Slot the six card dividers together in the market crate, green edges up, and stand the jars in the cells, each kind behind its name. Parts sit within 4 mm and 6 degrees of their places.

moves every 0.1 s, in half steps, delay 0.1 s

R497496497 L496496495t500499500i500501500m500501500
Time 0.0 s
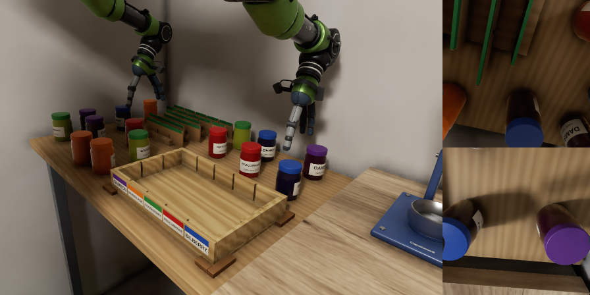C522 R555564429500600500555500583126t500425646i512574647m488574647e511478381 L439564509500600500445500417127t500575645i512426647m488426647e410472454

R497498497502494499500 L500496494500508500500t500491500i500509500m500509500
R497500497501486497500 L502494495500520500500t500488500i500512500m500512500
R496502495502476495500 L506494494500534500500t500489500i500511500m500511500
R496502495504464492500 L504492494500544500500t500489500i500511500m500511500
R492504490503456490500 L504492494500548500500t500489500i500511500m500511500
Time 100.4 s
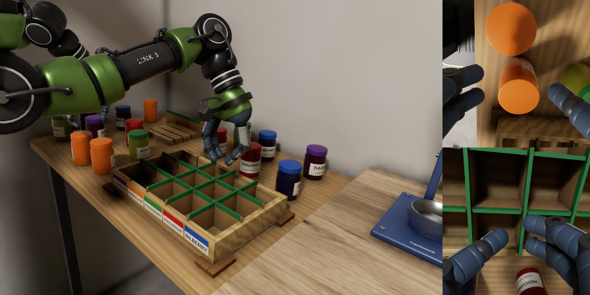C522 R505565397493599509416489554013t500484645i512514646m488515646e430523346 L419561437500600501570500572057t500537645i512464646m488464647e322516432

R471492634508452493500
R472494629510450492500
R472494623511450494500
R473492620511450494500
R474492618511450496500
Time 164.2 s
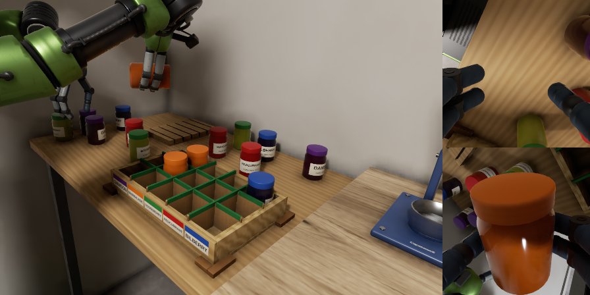C522 R461529425471585543521550416050t500467644i512534646m488535647e417520336 L404561454500600500533500594057t500537645i512464647m488464646e314512419

R453510517531482463500
R454514514531482463500
R453518511532484465500
R452522509532484465500
R451524507532484465500
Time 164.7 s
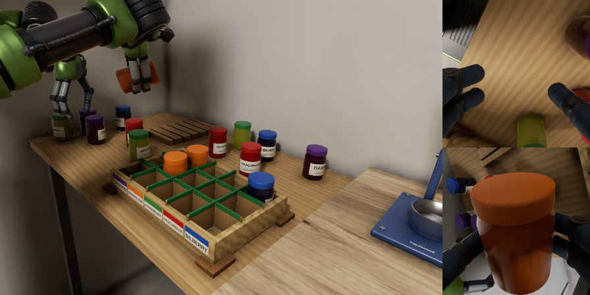C522 R452532429486580558545557432050t500467644i512534646m488535647e410516323 L404561453500600500533500594057t500537645i512464647m488464646e314512419

R453528504531484463500
R455530504531484463500
R454534502531484463500
R455536499531484463500
R454540497531486461500
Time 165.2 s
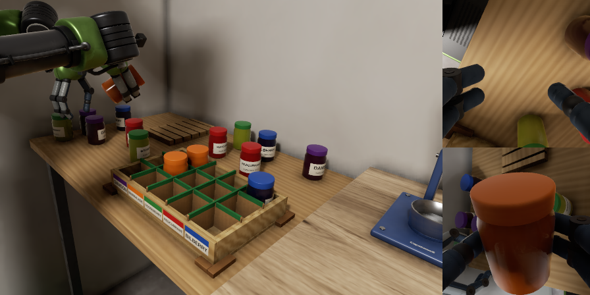C522 R443537431498568574566556451050t500467644i512534646m488535647e409509309 L404561453500600500533500594057t500537645i512464647m488464646e314512419

R456544497529486462500
R456548497529486462500
R458552496528484460500
R460558495528484460500
R462562495527484458500
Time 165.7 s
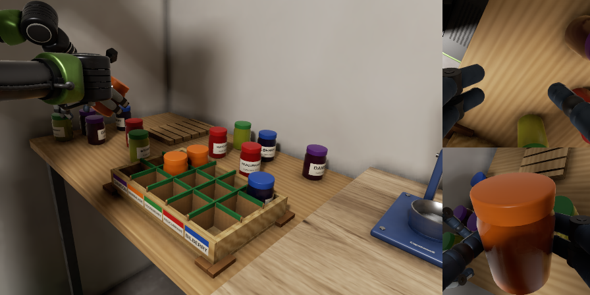C522 R434546431505551586584545469050t500467644i512534646m488535647e417506299 L404561453500600500533500594057t500537645i512464647m488464646e314512419

R464570494526484459500t500527492i500475493
R464578496525486457500
R466592495523486458500
R469602496522486456500
R475602496517488460500
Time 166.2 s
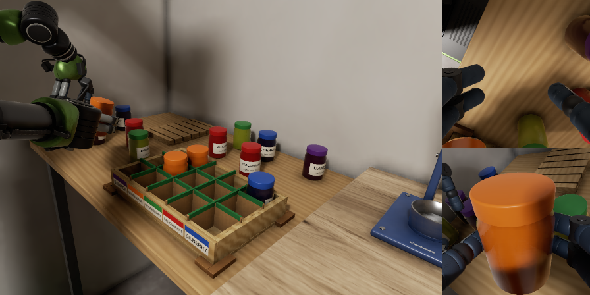C522 R426560431508532594596523484050t500467644i512534646m488535647e429508299 L404561453500600500533500594057t500537645i512464647m488464646e314512419

R480594497515490465500
R487580498510494475500
R493566498505496483500
R497552499
R497538499
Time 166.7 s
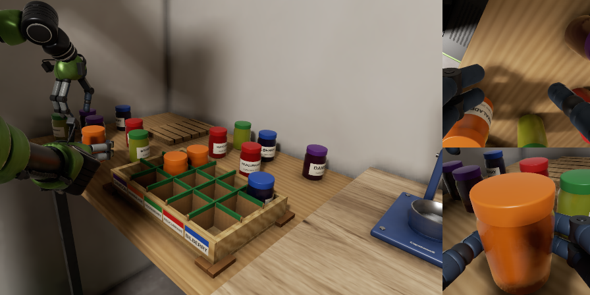C522 R423579430508521598600502492050t500467644i512534646m488535647e435513308 L404561453500600500533500594057t500537645i512464647m488464646e314512419

R499524498
hold
hold
hold
hold
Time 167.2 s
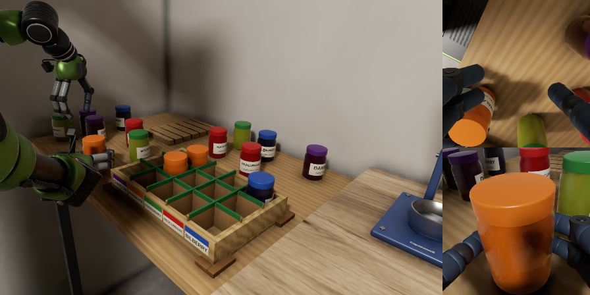C522 R423584430508521598600500492050t500467644i512534646m488535647e435514311 L404561453500600500533500594057t500537645i512464647m488464646e314512419

R500500500
R500504500
R500508500
R500510500
R500510500
R500510500
R500510500
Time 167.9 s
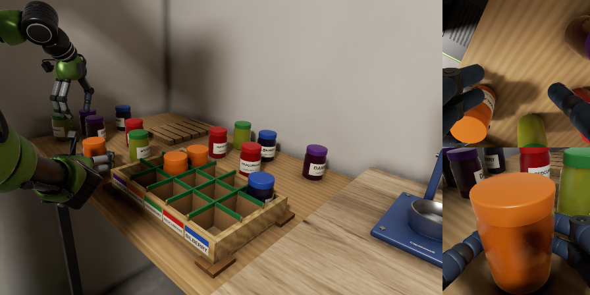C522 R423586430508521597600500492050t500467644i512534646m488535647e435515312 L404561453500600500533500594057t500537645i512464647m488464646e314512419

R499512498
R500498500
hold
hold
hold
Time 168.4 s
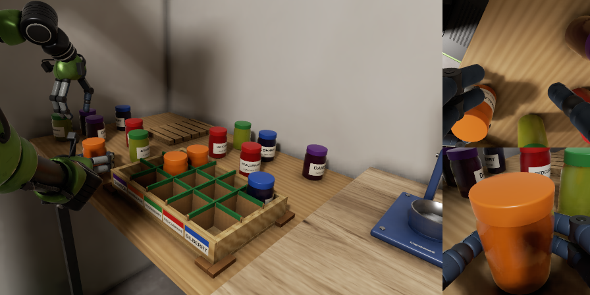C522 R423586430508521598600500492050t500467644i512534646m488534646e435515312 L404561453500600500533500594057t500537645i512464647m488464646e314512419

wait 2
R499500498t500520495i500482496m500482496
Rt500506499i500495499m500495499
Rt500499500i500501500m500501500
Rt500498500i500502500m500502500
Rt500497500i500503500m500503500
Rt500496500i500504500m500504500
Rt500489500i500510500m500510500
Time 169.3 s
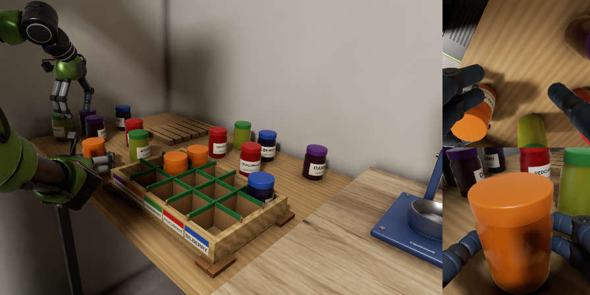C522 R423586430508521597600500492056t500463645i512536646m488537647e435515312 L404561453500600500533500594057t500537645i512464647m488464646e314512419

Rm500508500
Rt500494501
hold
R500498500
R500492500
R500482500
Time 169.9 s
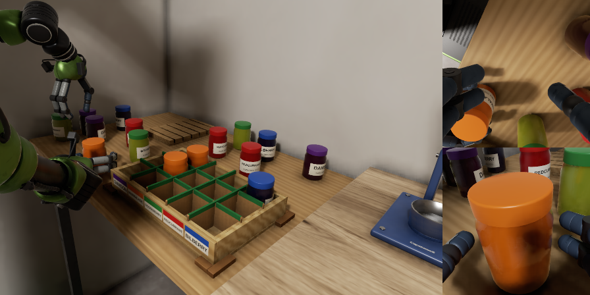C522 R423586430508521597600500492075t500453646i512546646m488545647e435515312 L404561453500600500533500594057t500537645i512464647m488464646e314512419

R500468500
R500452500
R499430498
R502412499501498497500
R506394500502498493500
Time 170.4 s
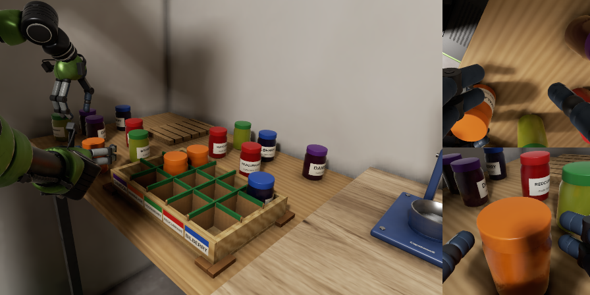C522 R423581430508521597600500492075t500453646i512546646m488545647e435513308 L404561453500600500533500594057t500537645i512464647m488464646e314512419

R511388502505494483500
R521404505504492471500
R529430509505488462500
R538454510503486454500
R543468512500484453500
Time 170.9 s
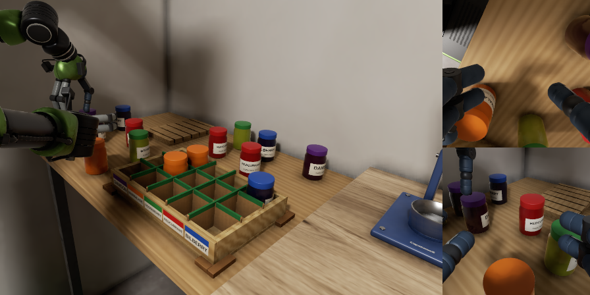C522 R425560431506518598599487496075t500453646i512546646m488545647e428508300 L404561453500600500533500594057t500537645i512464647m488464646e314512419

R546478511496482453500
R551484511494480453500 L502500499
R557490511492480454500 L509502490500502500500
R562492512493478456500 L520504478500506500500
R565494510491478457500 L535508462500512500500
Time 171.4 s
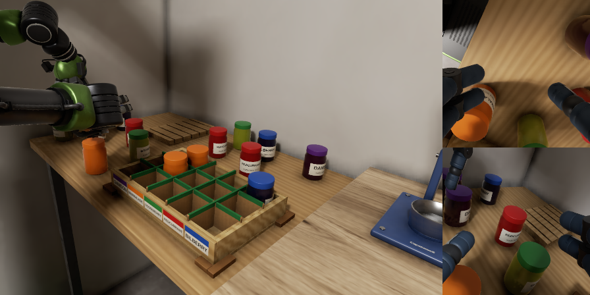C522 R433555433500518598591459508075t500453646i512546646m488545647e414510307 L404561453500600500533500594057t500537645i512464647m488464646e314512420

R567494510489476457500 L549512446500520500500
R571496508488474460500 L565516432500528500500
R575496509488474460500 L570518422500534500500
R579498508488472460500 L570518424500532500500
R581498507488472460500 L560516432500526500500
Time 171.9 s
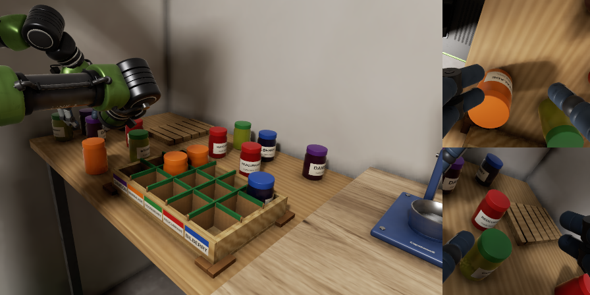C522 R448554435489527596570434527075t500453646i512546646m488545647e411515321 L414563443500600501546499589057t500537645i512464647m488464646e320515430

R583500506488470462500 L545512448498516501500
R584500508486470462500 L530508464498510501500
R586500507486470462500 L516504479
R587498507486470462500
R591500505486470462500
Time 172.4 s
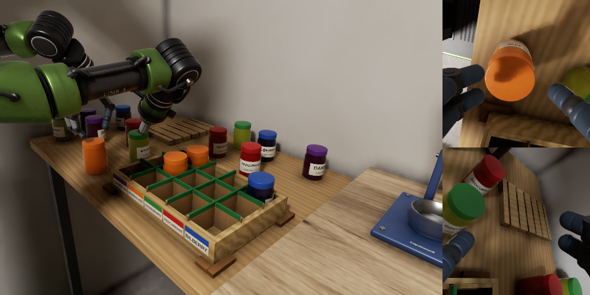C522 R464554436479540589542421545075t500453646i512546646m488545647e420521336 L423566432500600500557500582057t500537645i512464647m488464646e329518434

R593500505486470462500
R596500506486468462500
R598500505486468462500
R598498505485468463500
R597500503483468466500
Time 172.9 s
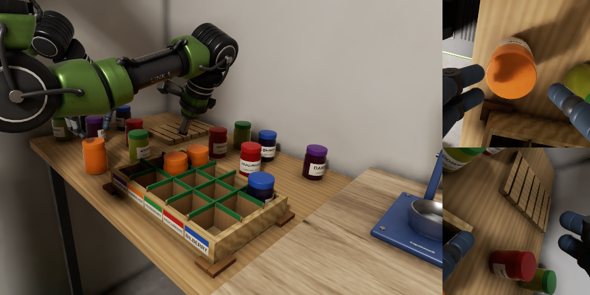C522 R483555437472554580510419558075t500453646i512546646m488545647e434523349 L423566432500600500557500582057t500537645i512464647m488464646e329519434

R599500503483468466500
R601500502481468466500
R601498504480468467500
R601498504478468468500
R601498502478468468500
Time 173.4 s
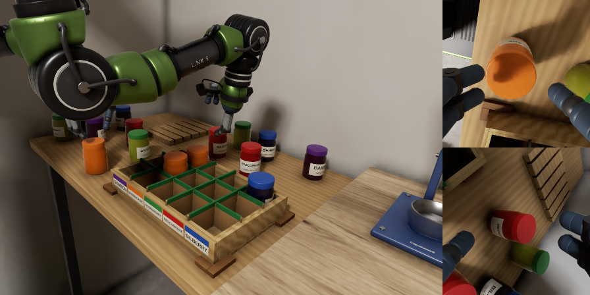C522 R503555438470569566477428566075t500453646i512546646m488545647e449522361 L423566432500600500557500582057t500537645i512464647m488464646e329519434

R601500502477466470500
R601500502477466470500
R601502502475466471500
R600502500475468471500
R594504500475470473500
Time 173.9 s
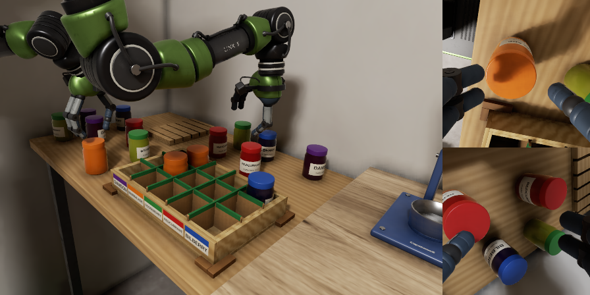C522 R524556438472584546448446567075t500453646i512546646m488545647e464516372 L423566432500600500557500582057t500537645i512464647m488464646e329519434

R565502498482478481500
R533500499
hold
hold
hold
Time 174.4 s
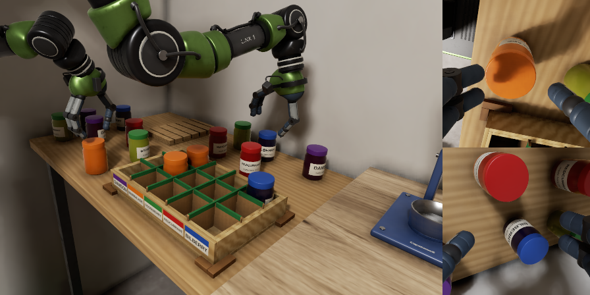C522 R537557438477592532433461563075t500453646i512546646m488545647e471512378 L423566432500600500557500582057t500537645i512464647m488464646e329519434

R504500499499500496500i500498501m500499500 L499500498t500501500i500499500m500499500
R530504500492490490500t500505500i500494501m500495500 L499510496t500503500i500497500m500497500
R561508499485480482500 L499520492
R585512499479470478500t500505500i500495500m500495500 L497532492
R595516498476468475500t500505500i500495500m500495500 L497538492
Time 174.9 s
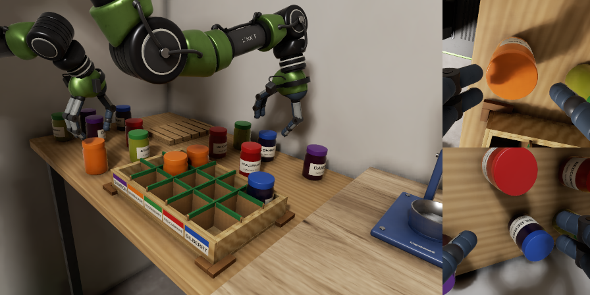C522 R541557438480594528429466562068t500457646i512542647m488542647e472511380 L423567432500600500557500582061t500539645i512462647m488462646e329519434

R599518496473466473500t500501500i500499500m500499500 L499536496
R597522497475464473500t500508499i500494499m500494500 L497530497
R592526495479464476500t500502500i500498500m500497500 L497520499
R585528495482466479500t500508499i500494499m500494499
R570526494485472482500t500499500i500501500m500501500
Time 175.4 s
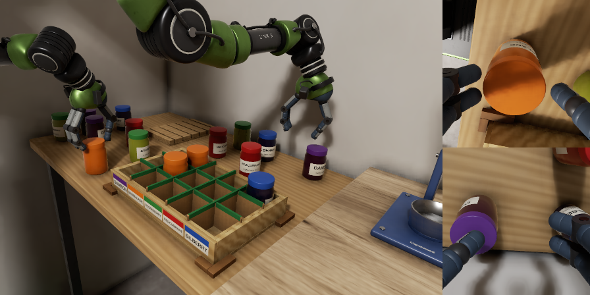C522 R561562437491599508412488546055t500464645i512536646m488536647e482503387 L423574431500600500557500582062t500540645i512461647m488461646e329518435

R554520496489478487500i500501500m500501500
R533514497495486491500
R516506496498494494500
hold
hold
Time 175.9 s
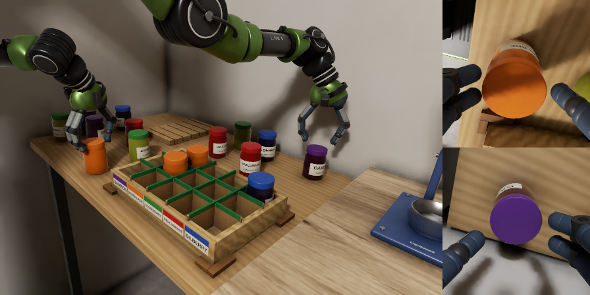C522 R572566436499600500406499533056t500463645i512536646m488536646e488497390 L423574431500600500557500582062t500540645i512461647m488461646e328518435

hold
hold
Lt500492500i500508500m500508500
Lt500497500i500502500m500502500
Lt500488498i500509499m500509499
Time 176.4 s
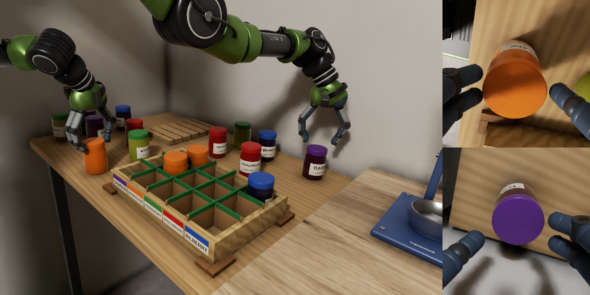C522 R572566436500600500406500534056t500463645i512536646m488536646e487497390 L423574431500600500557500582056t500537645i512464647m488464646e328518435

Lt500495500i500505500m500505500
Lt500500501i500501500m500501500
Lt500490498i500508499m500508499
Lt500478493i500517496m500516496
Lt500470489i500523494m500523494
L499492498t500472490i500523494
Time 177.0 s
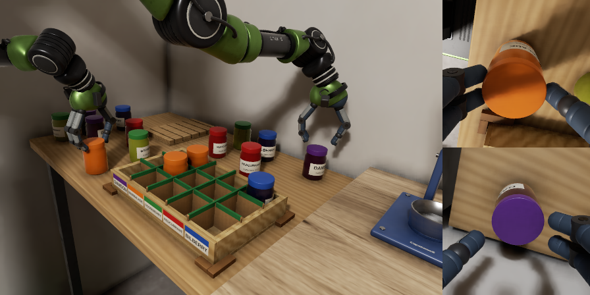C522 R572566436500600500406500534056t500463645i512536646m488536646e487497390 L423574431500600500557500582048t500532645i512467647m488467646e328518435

L501480496t500472490i500525493m500524493
L510460488502502499500m500524494
L526440478502510499500
R497498499 L547426464500520500500
L565420449500532500500
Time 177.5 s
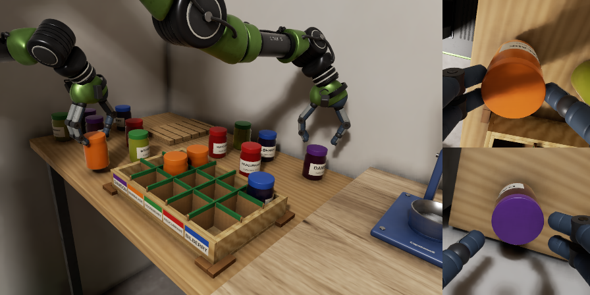C522 R572566436500600500406500534056t500463645i512536646m488536646e487497390 L425568429500600501559499580048t500531644i512467647m488467646e330519435

L578420440500540500500
L583426434500546500500
L583434434500548500500
L583442436500548500500
L585450435500548500500
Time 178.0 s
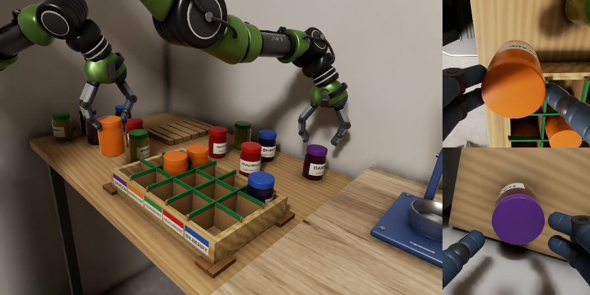C522 R572566436500600500406500534056t500463645i512536646m488536646e487497390 L441554417500600501580500560048t500531644i512467647m488467646e346522432

L588458432499548498500
L591472429497548499500
L594488426497546499500
L586510433500540500500
L570534445500532500500
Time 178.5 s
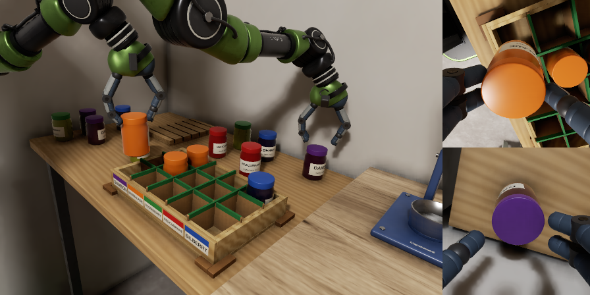C522 R572566436500600500406500534056t500463645i512536646m488536646e487497390 L460548403500600500595500531048t500531644i512467647m488467646e365523426

L546546462499522498500
L525546480499514498500
L507534491
L499520498
hold
